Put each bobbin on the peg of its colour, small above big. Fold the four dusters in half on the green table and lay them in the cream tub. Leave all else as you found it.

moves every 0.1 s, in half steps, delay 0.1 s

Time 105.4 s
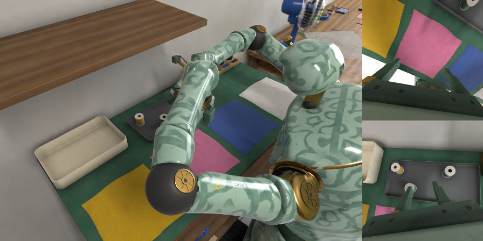C543 R488643435452584525545500589050e567599470 L508635377500600500552500585110e493591307

R474546453500494503500
R479558475500496500500
R482560495
R486552505
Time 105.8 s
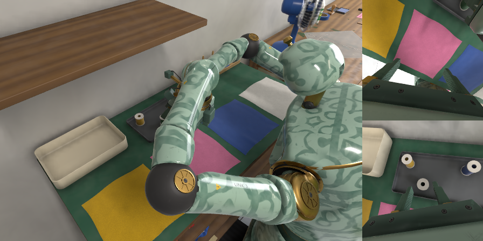C543 R482652425451584522541500591050e560604463 L508635377500600500552500585110e493591307

R487540507
R491526505
R494514503
hold
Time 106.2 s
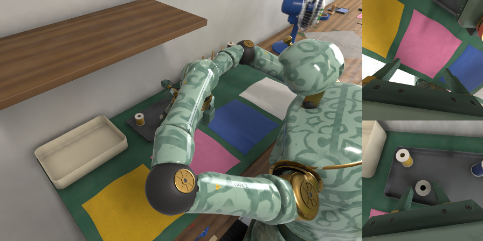C543 R479662426451584522540500591050e558609463 L508635377500600500552500585110e493591307

R500500500
hold
hold
R498498504500500500496
R496498507
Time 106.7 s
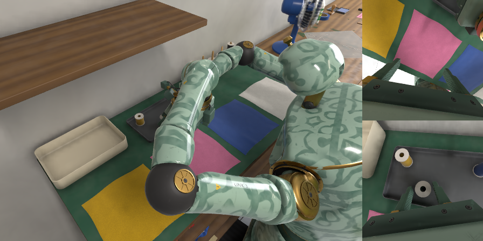C543 R478662426451584522540500591050e558610463 L508635377501600500552500585110e493591307

R497498506500500500496
R499498501500500500496
R500498500500500500496
R501498499500500500496
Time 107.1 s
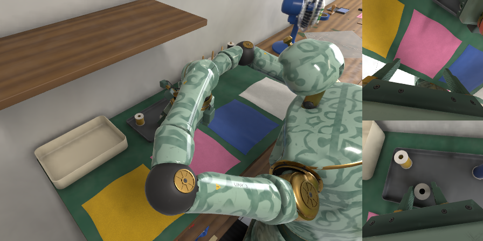C543 R477662427451584522541500591041e558610463 L508635377501600500552500585110e493591307

R501498499500500500496
R501498499501500501496
R501498499501500501496
R501498499500500500496
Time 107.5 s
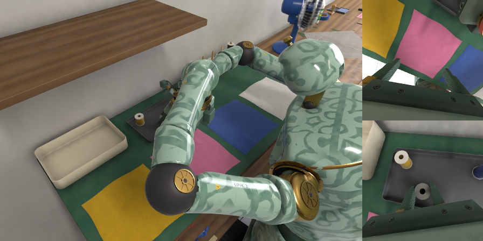C543 R477662427450584522541500591035e558610463 L508635377501600500552500585110e493591307

hold
hold
hold
R501490501
R501478501
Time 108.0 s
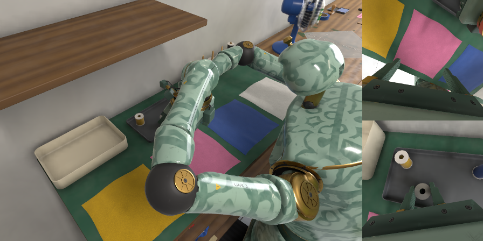C543 R477662427451584522540500591035e558610462 L508635377501600500552500585110e493591307

R501458499
R503440500
R508426512
R515424527500502500500e525466518
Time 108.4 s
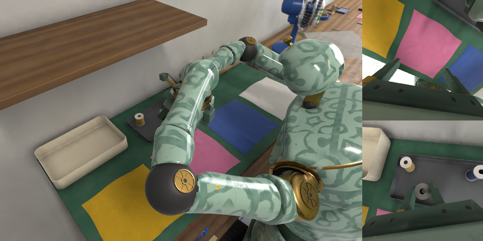C543 R478653427451584522540500591035e559606462 L508635377501600500552500585110e493591307

R528442548500506500500
R538462566500512500500
R545478576500514500500
R544480579500514500500
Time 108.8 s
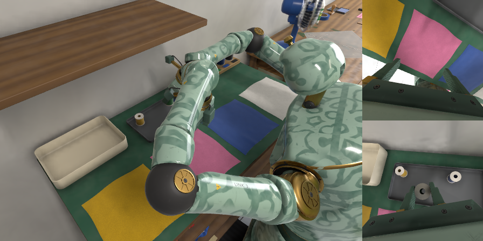C543 R484642438451584524545500589035e565599468 L508635377501600500552500585110e493590307

R546482578500512500500
R546482578500512500500
R546482578501512499500
R546482578501512499500
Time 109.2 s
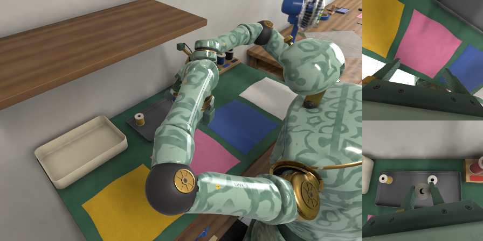C543 R493639455453584528553501585035e576597479 L508635377501600500552500585110e493590307

R546482578500512500500
R546482578500512500500e554504537
R546480578500512500500
R546482578501512499500
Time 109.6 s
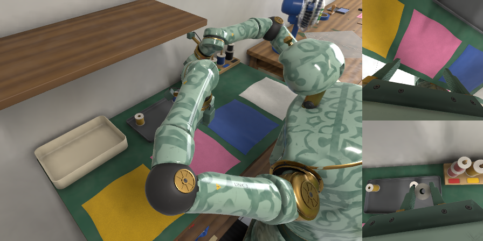C543 R503635471456584532560501580035e588596487 L508635377501600500552500585110e493591307

R546482578501512499500
R546480578500514500500
R546484578500514500500
R547486579500514500500
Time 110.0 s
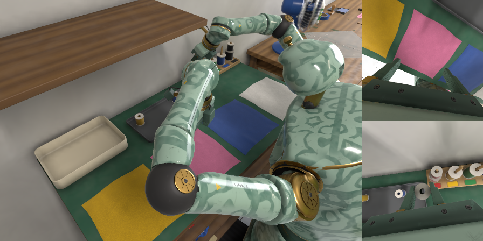C543 R512632487459584536567501575035e599597492 L508635377501600500552500585110e493591307

R547490579500512500500
R546494578501512499500
R546496578501512499500
R547500579500512500500
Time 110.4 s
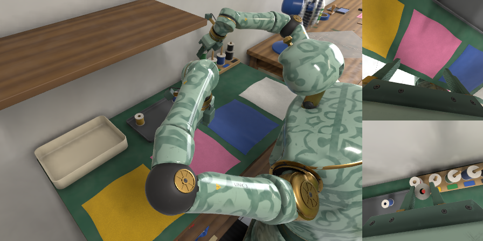C543 R521630504463584539573500569035e610598496 L508635377501600500552500585110e493591307

R547502579501512501500
R547502576501512501500
R543502569501512499500
R538500561500510500500
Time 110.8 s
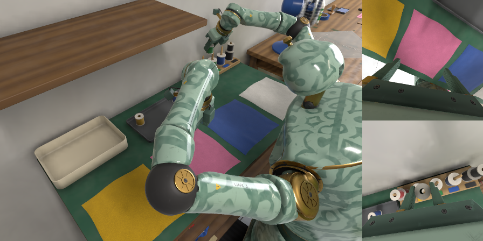C543 R531631520466584542578501562035e619601499 L508635377501600500552500585110e493591307

R526500542500506500500
R516500526500504500500
R508500512
hold
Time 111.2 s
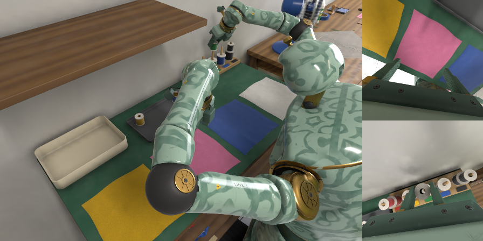C543 R536632528468584544581501559035e623603499 L508635377500600500552500585110e493591307

hold
hold
R500500497
R499504499
R499508499
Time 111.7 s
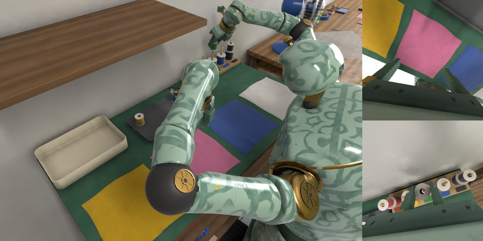C543 R536632528468584544581501559035e623603499 L508635377500600500552500585110e493591307

R499510499
R499510499
R500510500
R501510499
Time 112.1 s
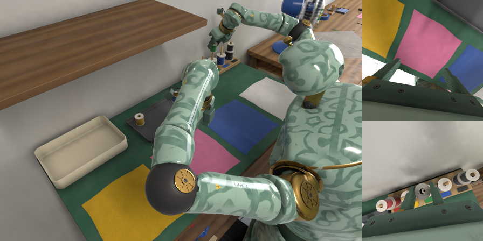C543 R535634528468584544581501559035e623604500 L508635377500600500552500585110e493591307

R501510499
R501510499
R501510499
R501510499
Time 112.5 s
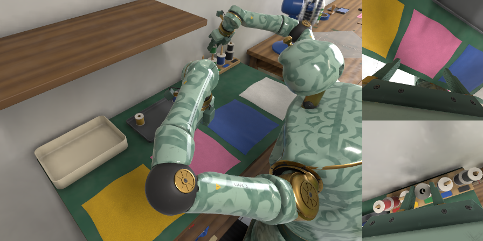C543 R535637528468584544581501559035e623605500 L508635377500600500552500585110e493591307

R501510499
R501510499
R501510499
R501512499
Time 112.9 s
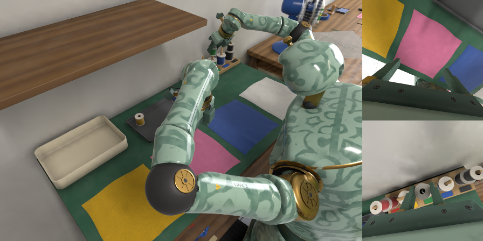C543 R535639528468584544581501559035e623606500 L508635377500600500552500585110e493591307

R501512499
R501510499
R500508500
R501510499
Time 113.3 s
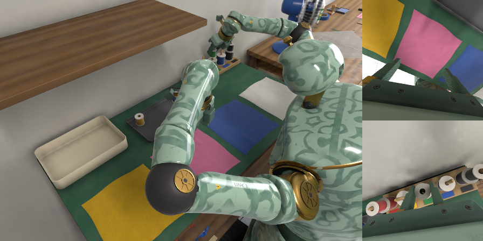C543 R535642528468584544581500559035e624607501 L508635377500600500552500585110e493591307

R501510499
R501512499
R501510499
R501510499
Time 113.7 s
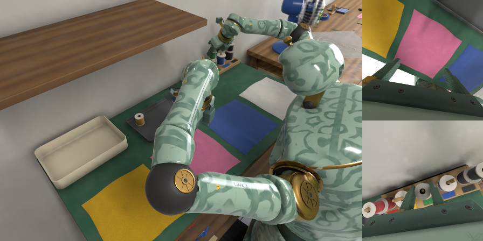C543 R535644528468584544581500559035e624608501 L508635377500600500552500585110e493591307

R501510499
R501508499
hold
hold
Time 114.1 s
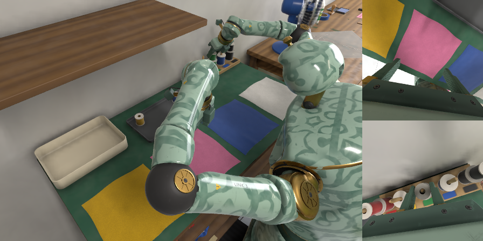C543 R535646528468584544581501559035e624609501 L508635377500600500552500585110e493591307

R501502499
hold
hold
R501498499
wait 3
R500498500500500500515
hold
hold
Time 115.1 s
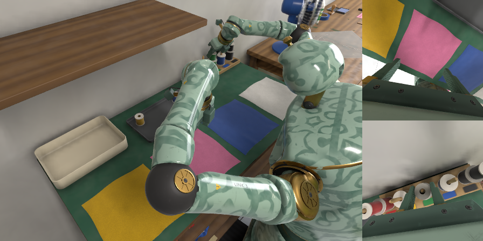C543 R535646528468584544581500559049e624609501 L508635377500600500552500585110e493591307

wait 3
R504496496
R506490492
R510478488
R512466483
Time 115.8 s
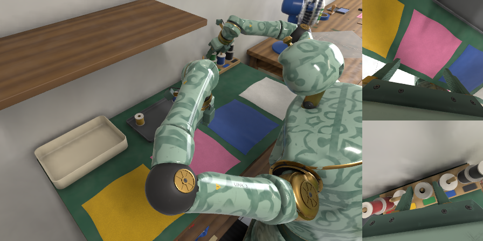C543 R536645527468584544581500559050e624609501 L508635377500600500552500585110e493591307

R518452475
R518446467
R501456452500498500500
R481472439500496500500
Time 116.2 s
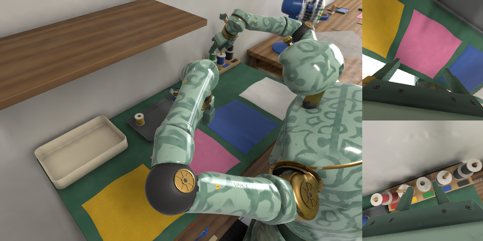C543 R539637523468584544581501559050e627606500 L508635377501600500552500585110e493591307

R461492430500494500500
R451508431500492500500
R447516432500492500500
R447516432500492500500
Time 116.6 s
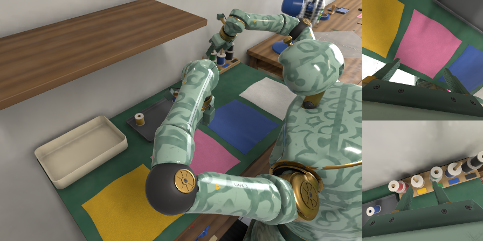C543 R532634509466584543579500562050e620602499 L508635377500600500552500585110e493591307

R448514431500492500500
R448514433500492500500
R448516433500492500500
R448516433500492500500
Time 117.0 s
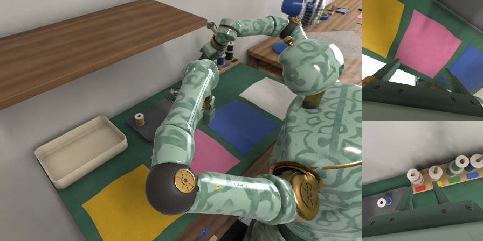C543 R521638495464584541575500566050e608600496 L508635377500600500552500585110e493591307

R448514431500492500500
R447514432500492503500
R447514432500494503500
R448516433500492500500
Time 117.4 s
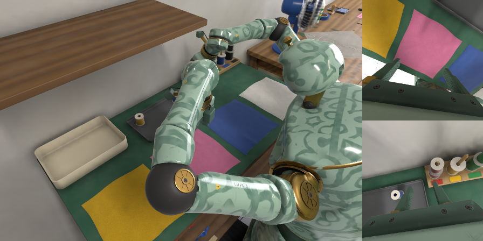C543 R510641481462584539572500570050e594599492 L508635377500600500552500585110e493591307

R447514432500492500500
R448518433500492500500
R454530442501492501500
R460544452
